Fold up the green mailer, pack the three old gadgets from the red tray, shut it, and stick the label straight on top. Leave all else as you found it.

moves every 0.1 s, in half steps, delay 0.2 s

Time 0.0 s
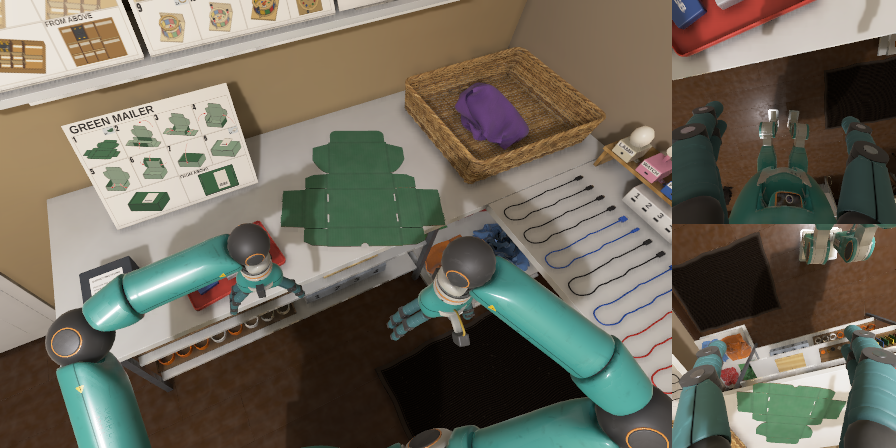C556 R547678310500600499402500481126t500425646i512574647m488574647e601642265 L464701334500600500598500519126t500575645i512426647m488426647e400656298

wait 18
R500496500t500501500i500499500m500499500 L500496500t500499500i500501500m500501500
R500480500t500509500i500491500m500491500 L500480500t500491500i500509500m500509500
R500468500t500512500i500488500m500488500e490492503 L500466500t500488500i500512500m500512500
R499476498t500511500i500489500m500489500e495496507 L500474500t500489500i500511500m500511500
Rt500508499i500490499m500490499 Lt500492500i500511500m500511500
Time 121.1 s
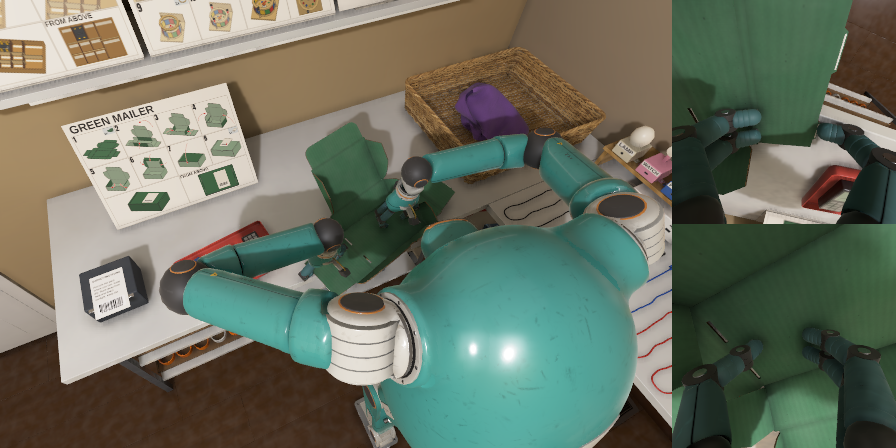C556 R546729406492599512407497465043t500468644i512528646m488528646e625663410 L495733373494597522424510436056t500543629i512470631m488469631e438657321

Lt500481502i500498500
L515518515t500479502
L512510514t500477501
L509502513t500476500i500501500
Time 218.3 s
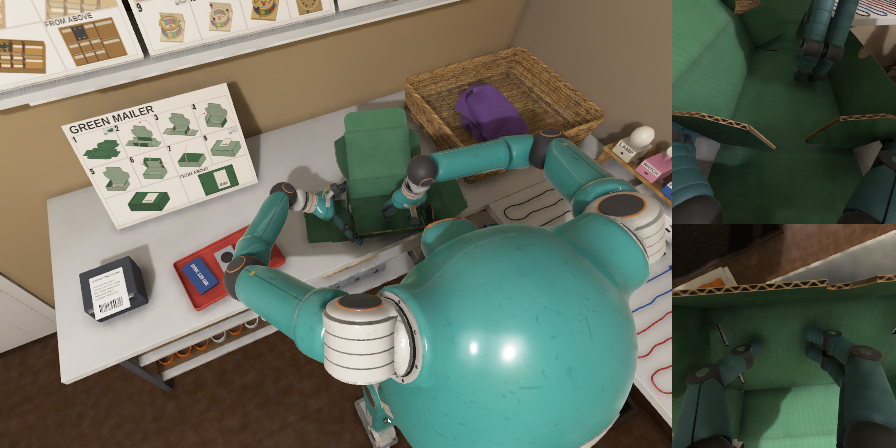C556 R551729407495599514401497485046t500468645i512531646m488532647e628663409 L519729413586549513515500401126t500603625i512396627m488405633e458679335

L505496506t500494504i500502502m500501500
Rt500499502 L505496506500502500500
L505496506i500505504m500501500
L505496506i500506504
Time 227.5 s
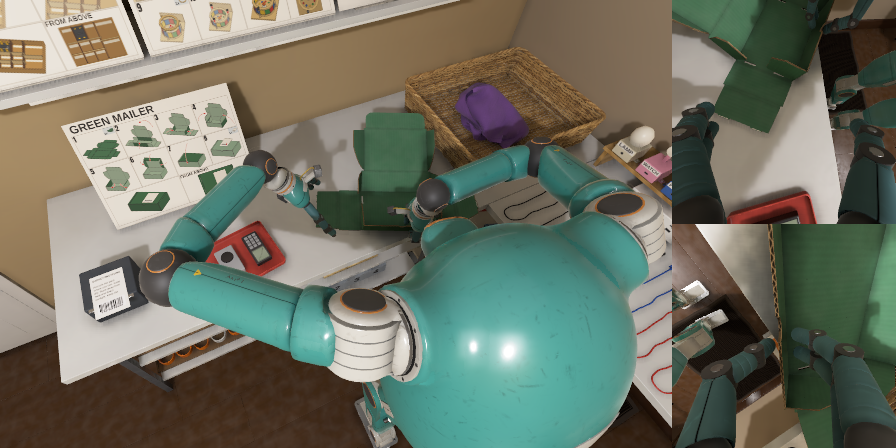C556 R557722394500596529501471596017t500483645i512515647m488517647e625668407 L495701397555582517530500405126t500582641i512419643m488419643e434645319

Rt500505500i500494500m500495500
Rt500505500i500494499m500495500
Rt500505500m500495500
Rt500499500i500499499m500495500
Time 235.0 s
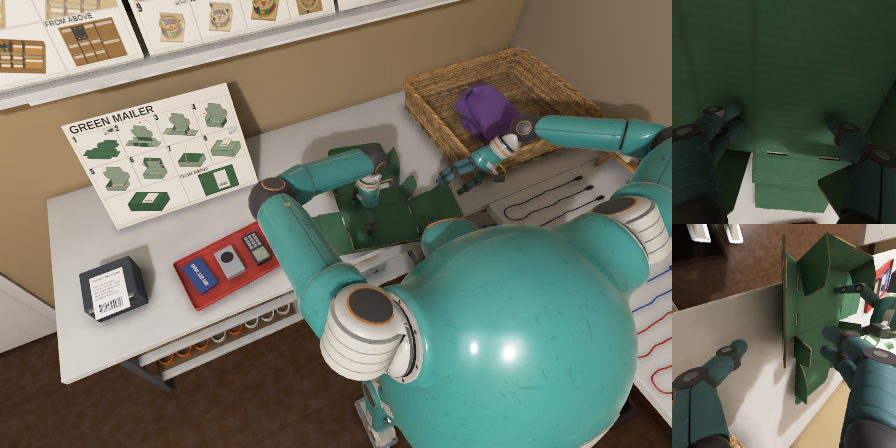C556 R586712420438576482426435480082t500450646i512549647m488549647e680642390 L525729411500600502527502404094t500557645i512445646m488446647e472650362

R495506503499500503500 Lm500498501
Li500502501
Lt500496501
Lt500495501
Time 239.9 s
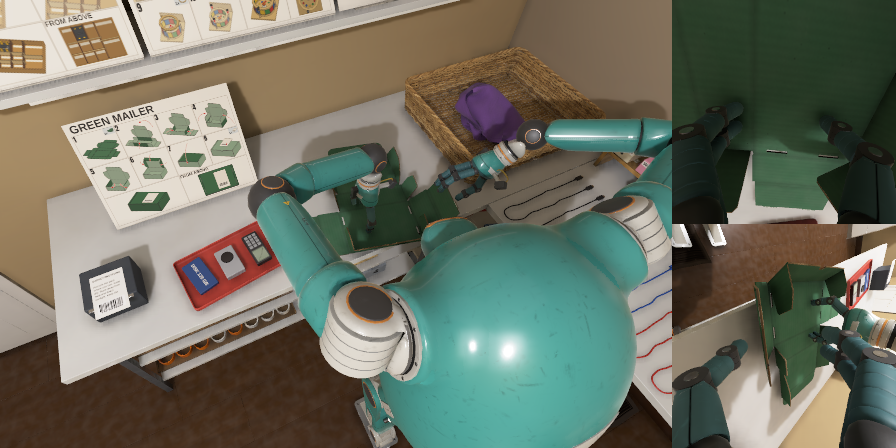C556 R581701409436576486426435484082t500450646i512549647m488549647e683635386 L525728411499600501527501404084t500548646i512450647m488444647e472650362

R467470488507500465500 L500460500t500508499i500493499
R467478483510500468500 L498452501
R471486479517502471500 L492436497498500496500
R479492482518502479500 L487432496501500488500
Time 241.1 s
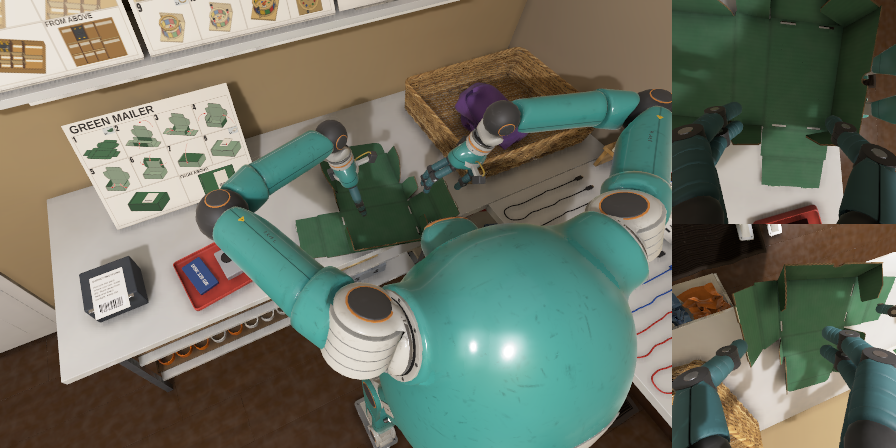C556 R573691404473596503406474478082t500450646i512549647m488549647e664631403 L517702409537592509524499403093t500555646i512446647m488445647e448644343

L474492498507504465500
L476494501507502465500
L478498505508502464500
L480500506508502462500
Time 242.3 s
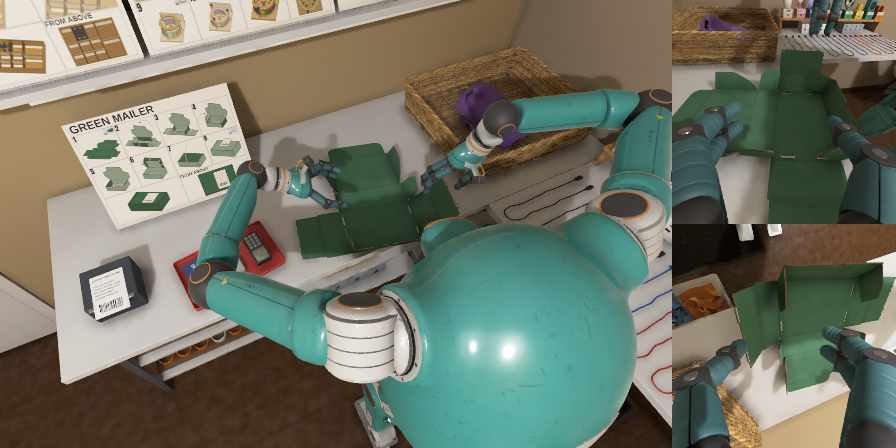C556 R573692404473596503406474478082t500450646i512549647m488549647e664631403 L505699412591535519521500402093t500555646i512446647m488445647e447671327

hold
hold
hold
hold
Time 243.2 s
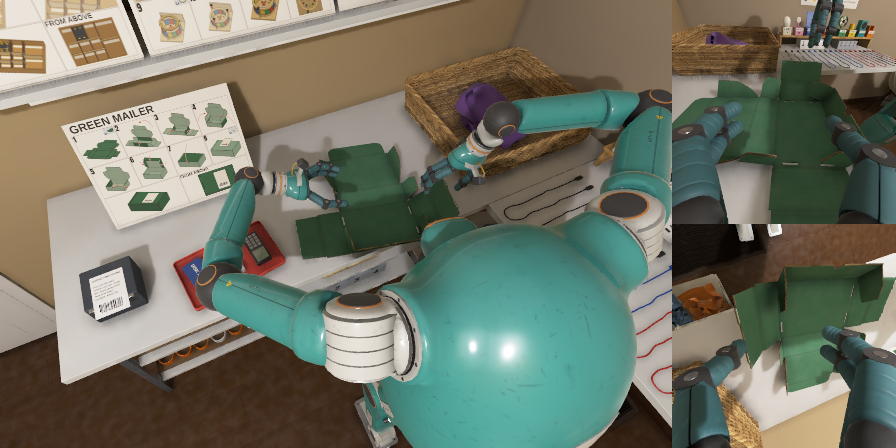C556 R573692404473596503406474478082t500450646i512549647m488549647e664631403 L505699413593531520521500402093t500555646i512446647m488445647e447672327

R493502499499512498500t500498500i500502500m500502500 L506520529503500489500t500497500i500503500m500504500
R486504498496524497500 L512542557504500478500t500493500i500502500m500502500
R480506501494532497500m500502500 L514564553503500480500t500498500i500502500m500503500
R480504501494536497500 L512580532503500489500t500497500m500501500
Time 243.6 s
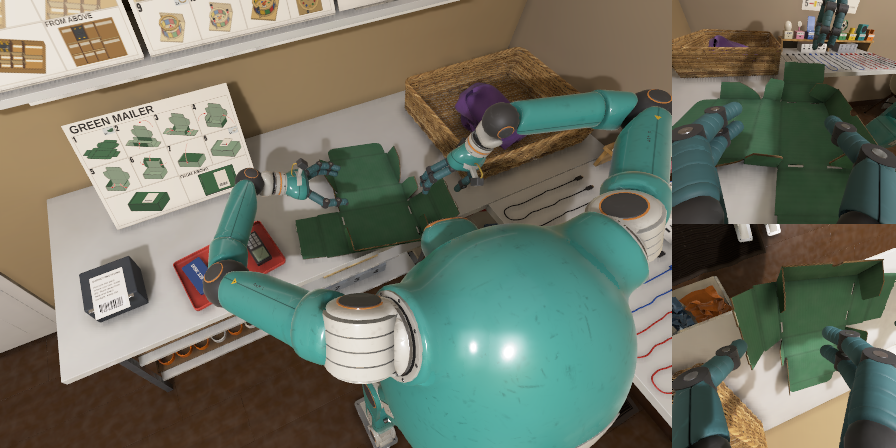C556 R572692403474597504404475487085t500449646i512550647m488550647e662632404 L505704419595523520521500402088t500553646i512448647m488447647e455676334

R480504497495536496500 L506568512t500494500i500504500m500504500
R479504495493536495500 L503532501t500490500i500507500m500507500
R478504498494536497500 L498506501t500503500i500500499m500501500
R479506499494536497500 Li500498500m500498500
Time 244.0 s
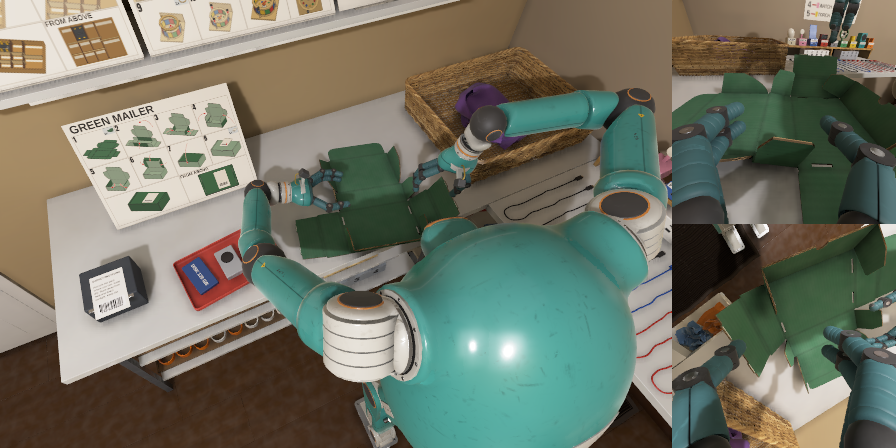C556 R568693403478597506403478511086t500448646i512551647m488551647e656634407 L507716423596518520520500402081t500548646i512450647m488449647e466679343

R479506499494536497500e464502514
R478506498493536495500 Li500498500
R478506498495536494500
R480506497495534496500 L500500500499500498500
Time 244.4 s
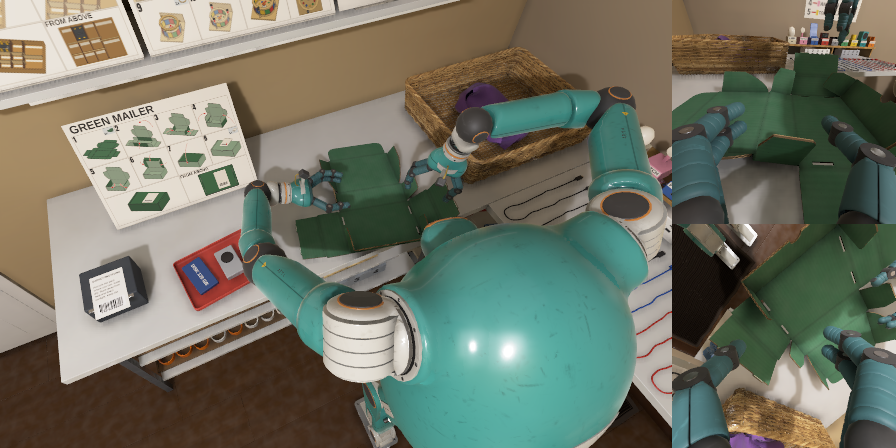C556 R563694403484598507411483542086t500448646i512551647m488551647e646635411 L507716423596518520521501402086t500552646i512449647m488449647e466679343

R481506498494536497500 L500500500
R479506499494536497500
R479504499494536497500
R478504498494536497500
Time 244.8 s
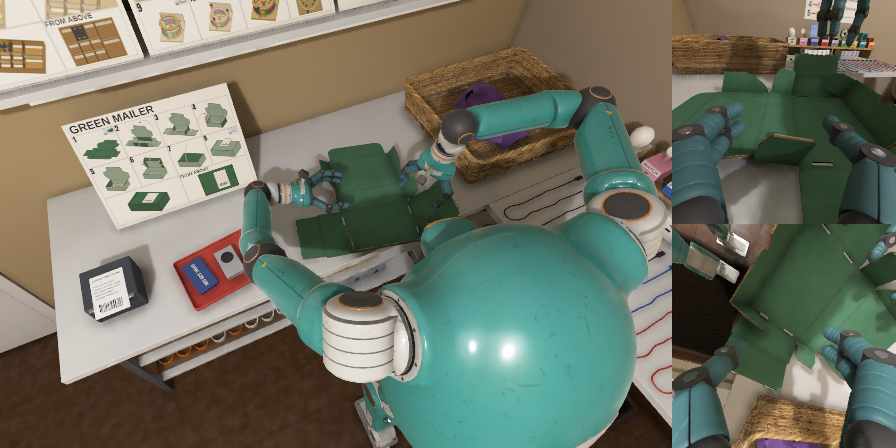C556 R559696403489599507423487562086t500448646i512551647m488551647e640637413 L507716423596518520521500402086t500552646i512449646m488449647e467679343

R480506497495536496500
R481506498495534496500
R482506500494534497500
R482506500494534497500
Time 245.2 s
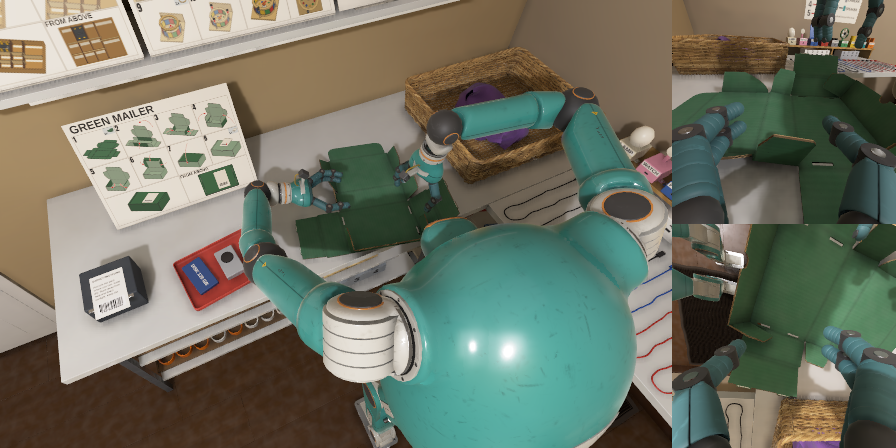C556 R555697402494600505442492581086t500448646i512551647m488551647e633639414 L507716423596517520521500402086t500552646i512449646m488449647e467679343

R484508499494536497500
R486510498493536495500
R481524498495530496500
R474546498498522496500
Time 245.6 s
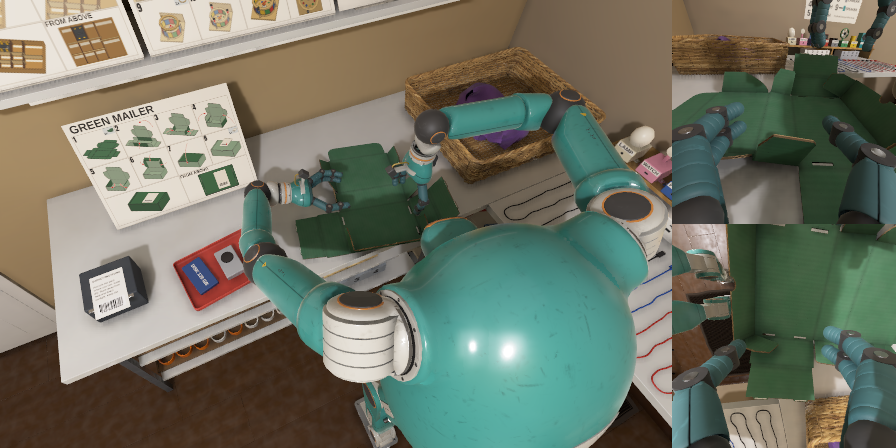C556 R551698402498600502466498594086t500448646i512551647m488551647e627641415 L507716423596517520521500402086t500552646i512449646m488449647e467679343

R475572495499512498500e470536495
R478590496e478544491
R485572497
R495534498
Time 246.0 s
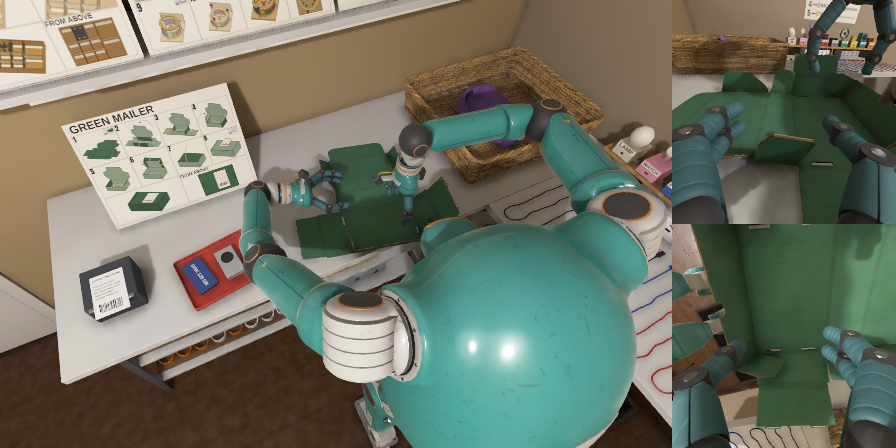C556 R546710402501600500480500598086t500448646i512551647m488551647e620646414 L507716423596517520521500402086t500552646i512449646m488449647e467679343

hold
hold
hold
hold
hold
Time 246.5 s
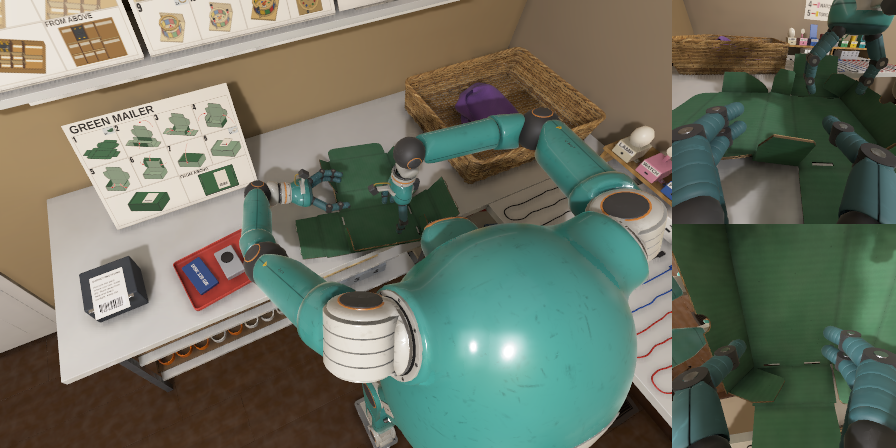C556 R545717401500600500479500598086t500448646i512551647m488551647e618651413 L507716423596517520521500402086t500552646i512449646m488449647e467679343

R500498500
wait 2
R500506500
R496532502
R495556503
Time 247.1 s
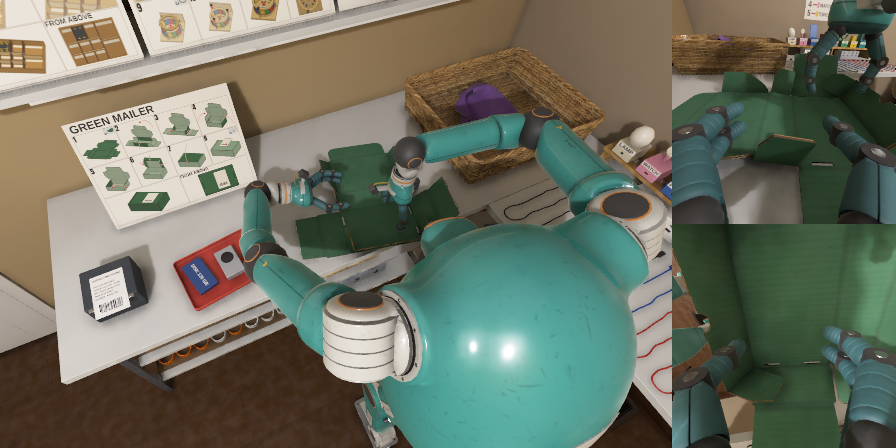C556 R545717401500600500479500598086t500448646i512551647m488551647e619651413 L507716423596517520521500402086t500552646i512449646m488449647e467679343

R495550503
R499534503
R500524500
R502524499
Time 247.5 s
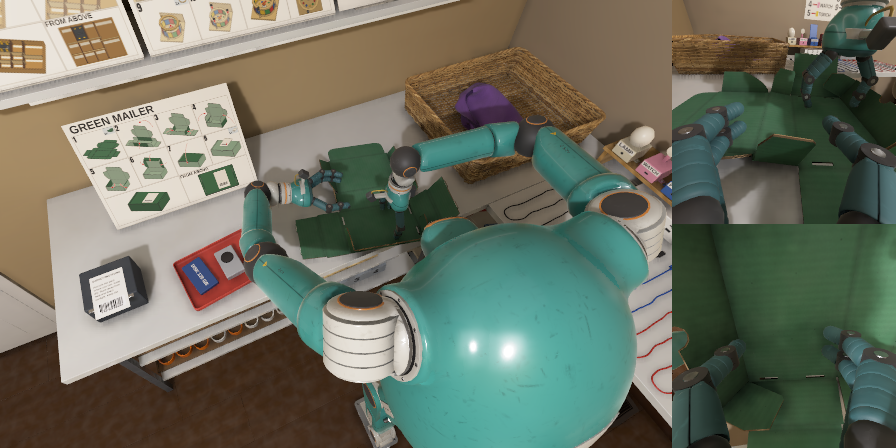C556 R544726402500600500479500598086t500448646i512551647m488551647e617656412 L507716423596517520521500402086t500552646i512449646m488449647e467679343

R500524500
R500526500
R502528499i500502500 L501504493
Rm500502500 L502504483
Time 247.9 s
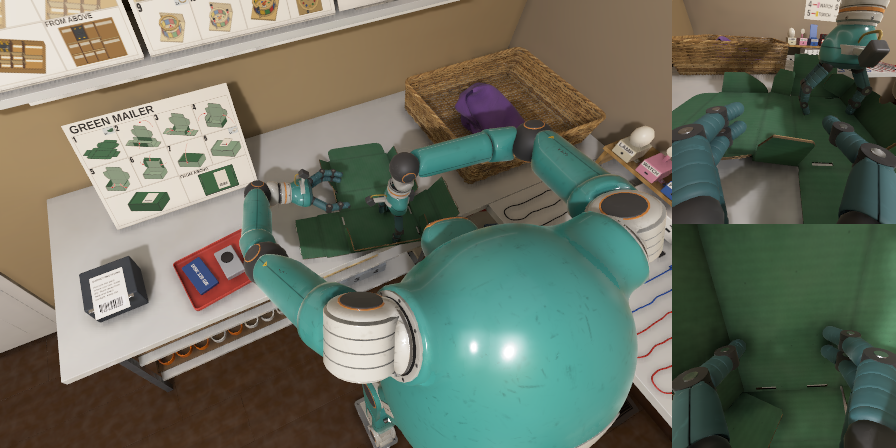C556 R544729402500600501479499598085t500448646i512550647m488550646e617658411 L507716423596517520521500402086t500552646i512449646m488449647e467679343

L502494478
Ri500503500m500503501 L504484478
L503480476e462500461
Ri500503501 L503478476e463498463
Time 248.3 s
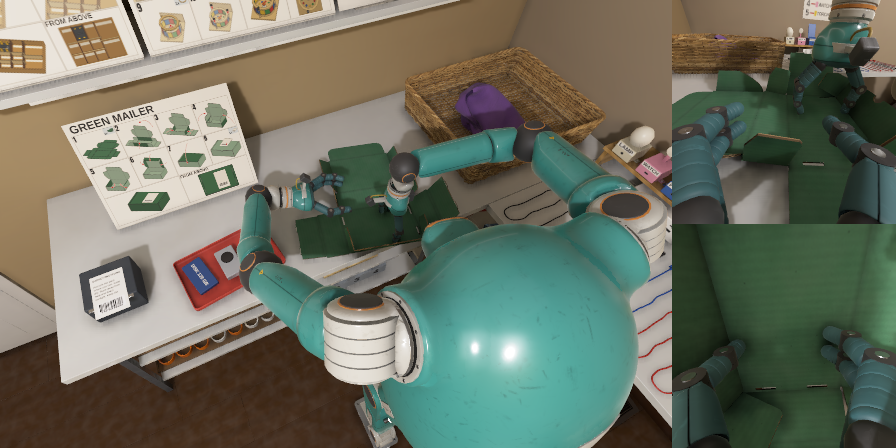C556 R544729402500600501479499598086t500448645i512550646m488550646e617658411 L508716419596518520520500402086t500552646i512449646m488449647e464681338

Rt500499500 L504480473
L505484470
Rt500499501i500504501m500503502 L504486469
L504492469
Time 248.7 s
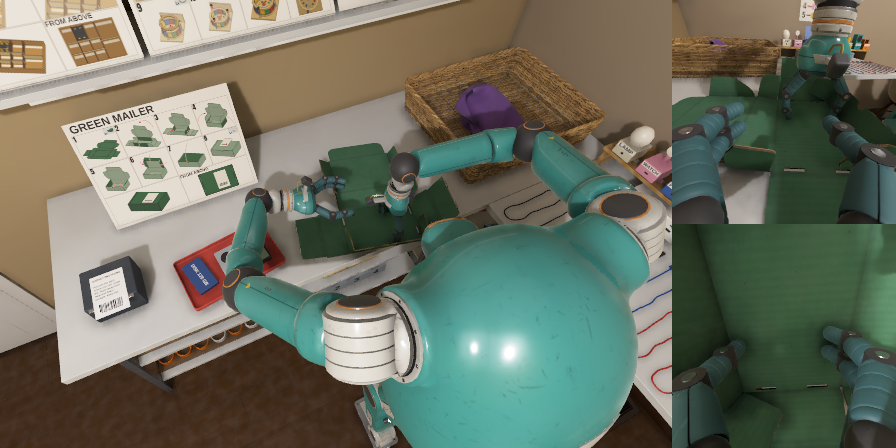C556 R544729402500600501479499598086t500448645i512550646m488551646e617659411 L509712413596518520521500402086t500552646i512449646m488449647e456682329

Rm500504501 L502496481
hold
Ri500504500m500505501 L499500503
hold
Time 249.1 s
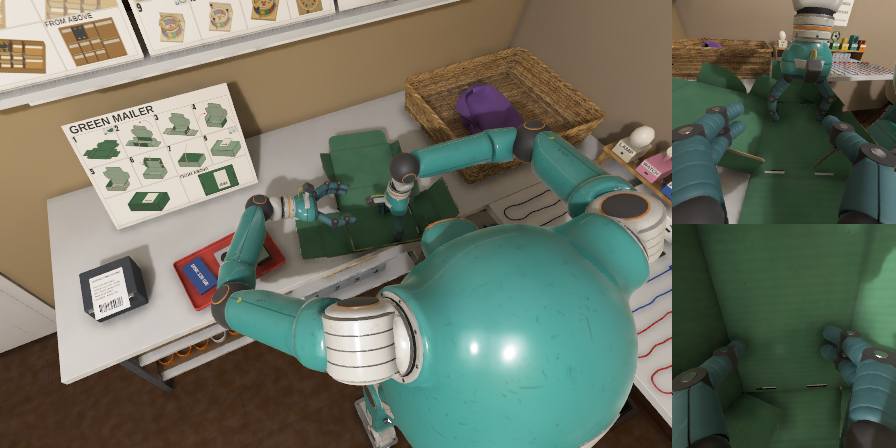C556 R544729402500600502479498598086t500448645i512551647m488550647e617659411 L511710406596518520521500402087t500552646i512449646m488448647e452683322

Lm500501500
Ri500505500
L498500505
Rm500506501 L497500506
Ri500502500
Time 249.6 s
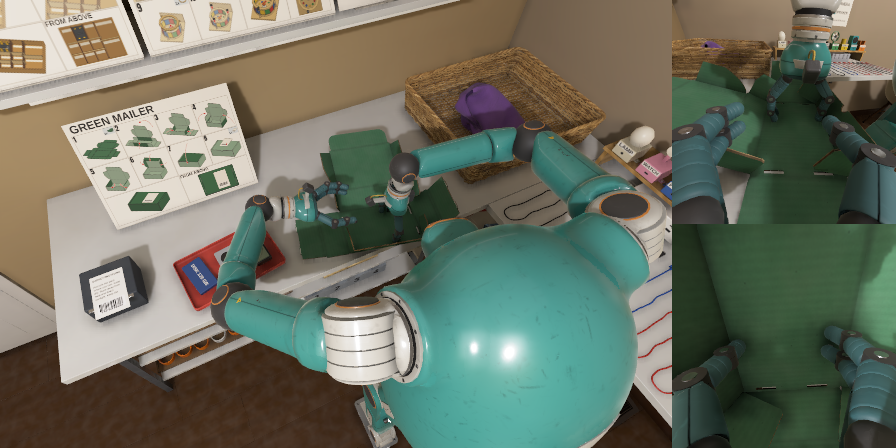C556 R544729402500600502479498598087t500448646i512553647m488550647e617659411 L511710406596518520520500402087t500552646i512449646m488448647e452683322

Ri500498500
Ri500497499m500507500
hold
Ri500498500 L492492520t500505500i500496500m500496500
Rm500508500 L483480549
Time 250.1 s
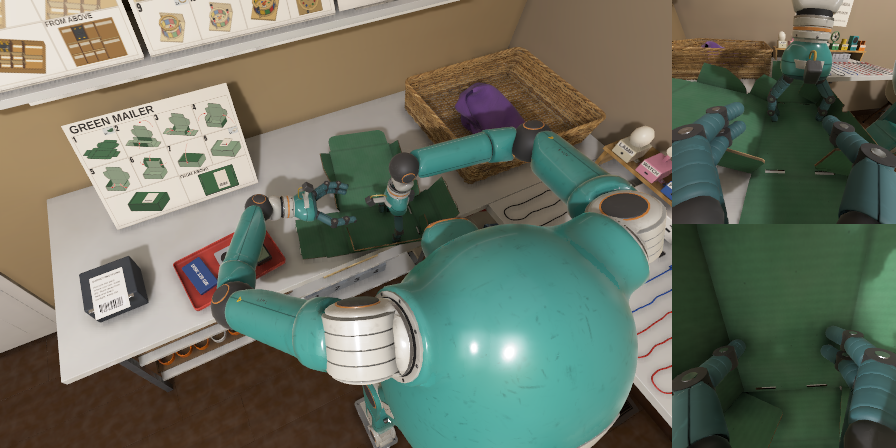C556 R544729402500600501479499598087t500448646i512552646m488550646e617658411 L510710407596518520520500402087t500552646i512449646m488448647e453683323

L479494563i500496500m500496500
L483536554
Rt500499500 L491552530
L498534501
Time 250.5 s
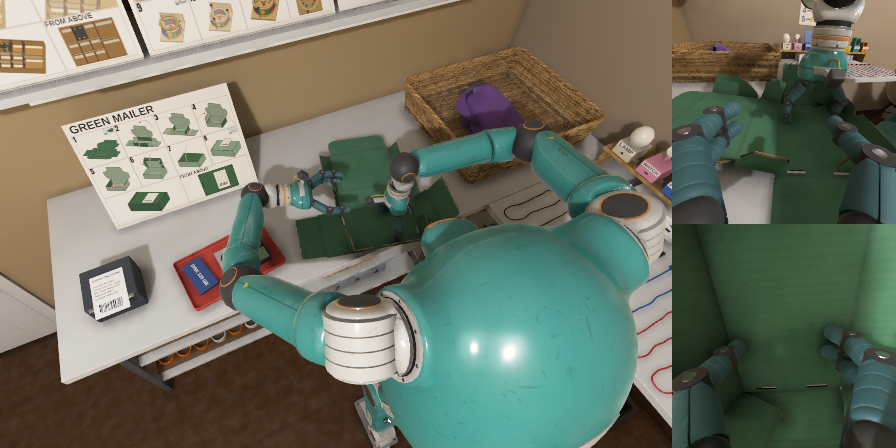C556 R544729402500600501479499598087t500448646i512552646m488550646e617658411 L507709416596517520520500402095t500557646i512445647m488445647e456680331

L501510484
Rm500509501 L502496474
L505490470e469500462
Rt500498501 L506488468
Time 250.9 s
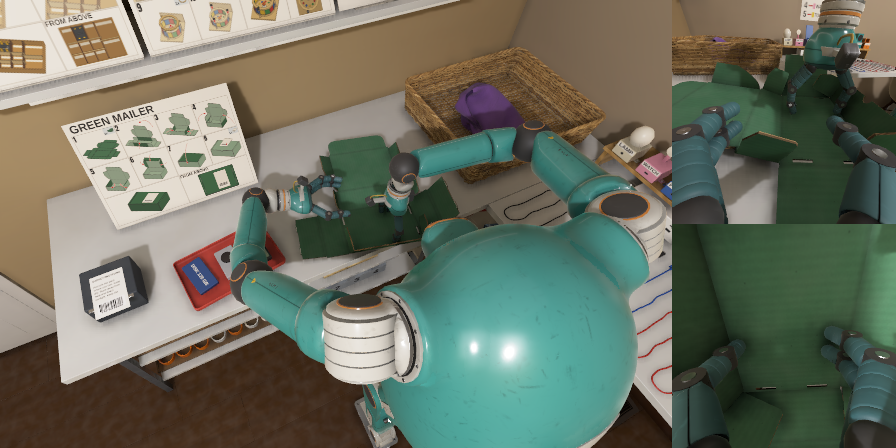C556 R544729402500600501479499598087t500448645i512552646m488550646e617659411 L507715415596518520520500402095t500557646i512444647m488444647e460682334

L503490476
Rm500510500
L500500500500502500500
R502528499 L499502503
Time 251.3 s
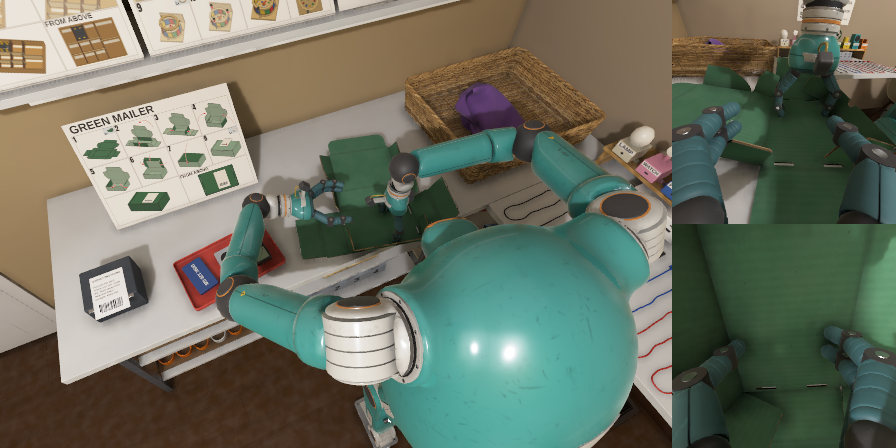C556 R544729402500600501479499598086t500448646i512552647m488550647e617658411 L508712409596518520521500402096t500557646i512444647m488444647e454682326

Rm500511500
hold
hold
R502518499 L497474511502504504500t500490500i500507500
R502506499 L495450516505510509500t500485500i500512500
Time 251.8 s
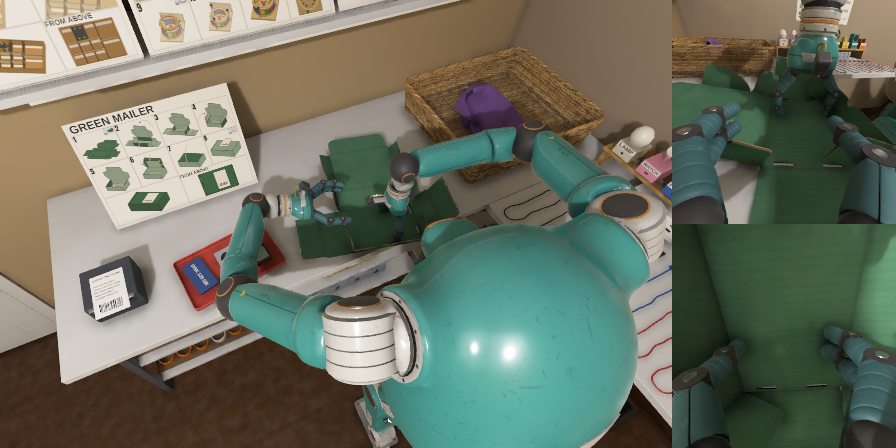C556 R544729402500600501479499598086t500448646i512552647m488551647e617658411 L508712409596518520520501402096t500557646i512444647m488444647e454682326

R500496500 L493458517509518513500t500487500i500512500
R502488504t500499499m500508499 L497486511512524519500t500494500i500512500
R516488505t500504500i500498500m500499500 L497496508514526522500i500512500
R532498506t500510500i500493501m500490501e531488504 L497498508514526522500t500498500i500512500
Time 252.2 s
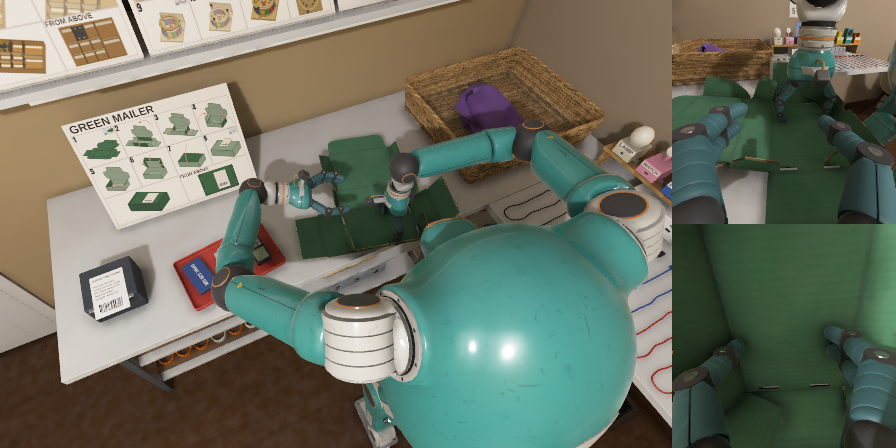C556 R544729402500600501479499598092t500446646i512552647m488559647e617658411 L507705412596523513512505401078t500545646i512454647m488444647e453677331

R541504506t500501500i500500499m500495500 L499500507513528520500t500496500i500512500
R538504508i500502500m500496500 L500500509513528520500t500494500i500505500
R523512506t500494500i500503500m500502500 L497498511516528521500t500489500i500505500
R507522501t500502500i500497500m500497500 L498500510516526521500t500492500i500501500
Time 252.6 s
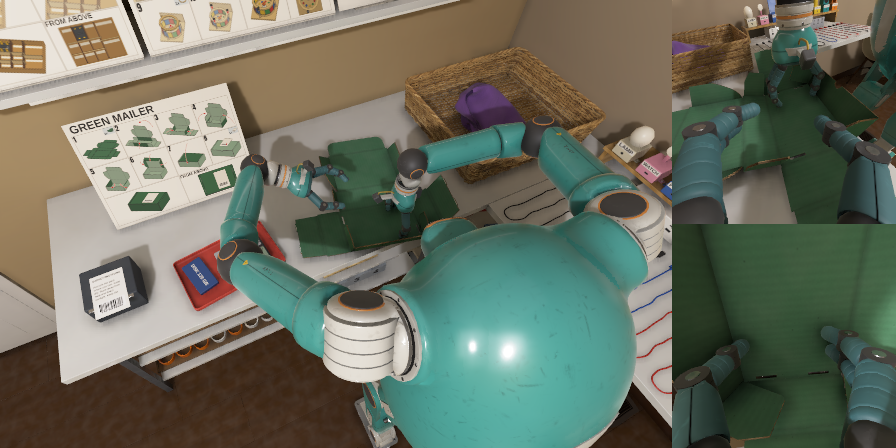C556 R550727403500600501479499598082t500452646i512548647m488554647e623656412 L507704413592538497491516402069t500542646i512467647m488444647e456670341

R502528499499502498500t500510500i500492500m500493500 L497502508514526522500t500494499i500507499m500508501
R501526497t500501500i500501500m500501500 L498502510514528522500t500497500i500501500m500503500
R501528497t500504500i500498500m500497500 L497504513514526522500t500497500m500511500
Rt500507500i500496500m500495500 L498504514514526522500m500511499
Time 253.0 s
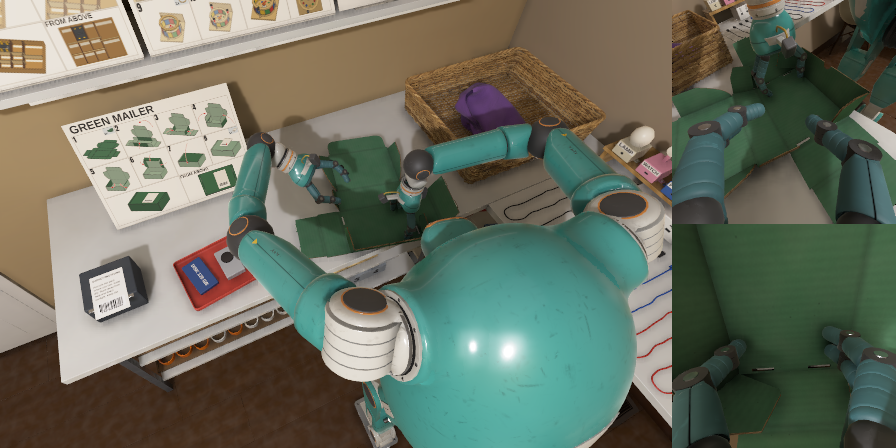C556 R552729404500600501480499598086t500448646i512549646m488554647e626657411 L506704415581556483465524409054t500532645i512473646m488447647e463661352

Rt500505501i500498501m500496501 L496502513514526522500m500511500
Rt500504501i500499501m500497501 L496500513514528522500m500512500
Rt500503501i500500501 L497500513513528520500m500512500
Rt500502501m500498501 L498500514514526522500m500512500e519468519
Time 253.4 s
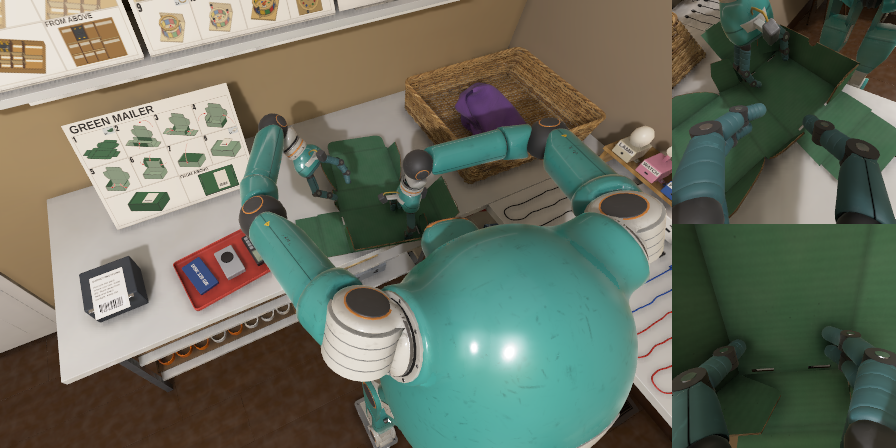C556 R552729404500600501480499598087t500448645i512549646m488554646e625657411 L505704417569569476446525420048t500530646i512472647m488457646e467656357

Ri500501501 L497500513516526521500t500491498i500506499m500504499e515470515
Rt500501501 L497498513516528521500t500499500i500499500m500502500e514476513
Rt500501500m500499500 L497500513514526522500t500501500i500499500m500503500e513480511
L497502513514526522500
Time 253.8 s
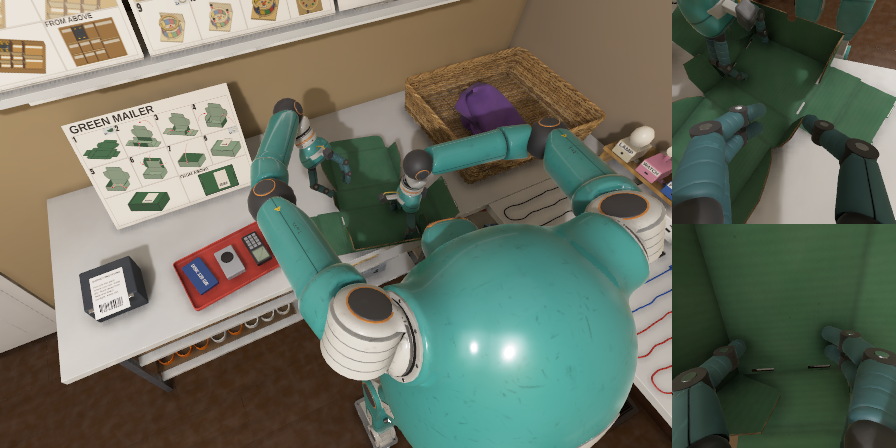C556 R552729404500600501480499598087t500448645i512549646m488554646e625657411 L505705419551581471427523435039t500528645i512473646m488469646e472650362

L497498513516526521500
Ri500502501m500499501 L499500512516528521500m500501500
Rt500501501 L497500513513528520500
L499502512513526520500
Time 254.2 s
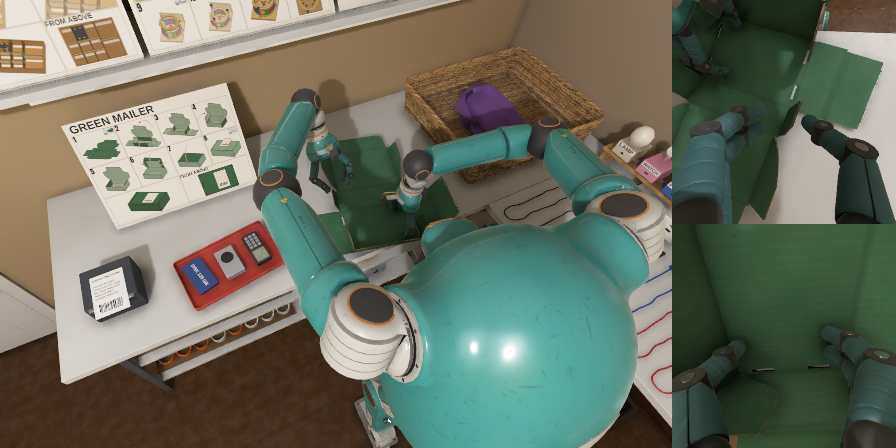C556 R552729404500600501480499598087t500448645i512549646m488554646e626657411 L504705421530591473413515454039t500528645i512472646m488472646e474646364

R503526496497500499500 L498502510515526519500
L497500511514524518500
L497500508508514512500
hold
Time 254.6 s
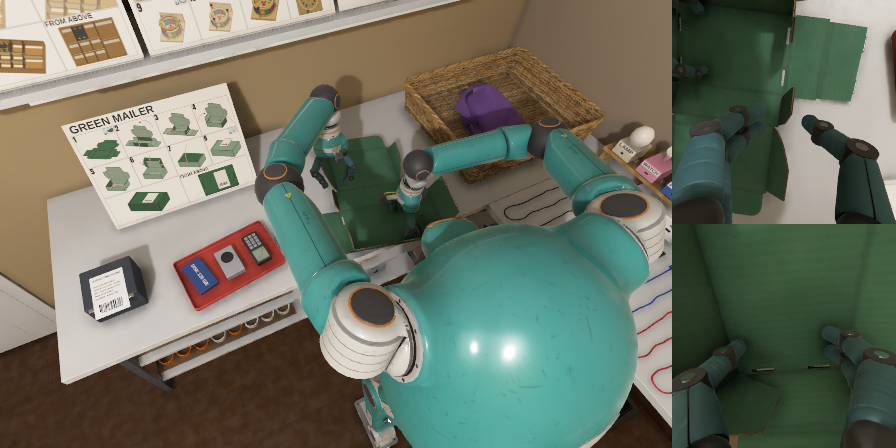C556 R552729404500600501480499598087t500448645i512549646m488554646e626657411 L503705423508598479403503476039t500529645i512472646m488472646e475643365

hold
L498502501
hold
L500506500498500501500t500496500i500504500m500504500
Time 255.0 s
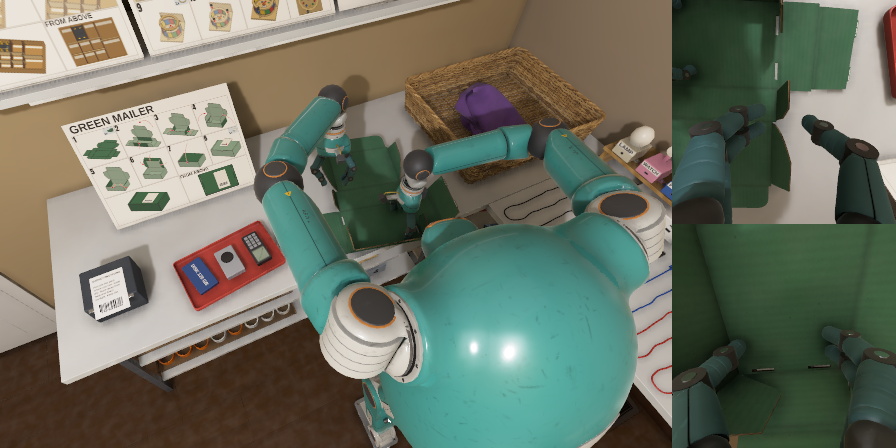C556 R552729404500600501480499598087t500448645i512549646m488554646e626657411 L503705424503598482402500480039t500529645i512472646m488472646e475642365

L504528498495500498500i500505500m500505500
L506554495490500498500t500495500
L507566492487500497500t500499500i500501500m500501500
L507560492487498497500t500495499i500504499m500504499
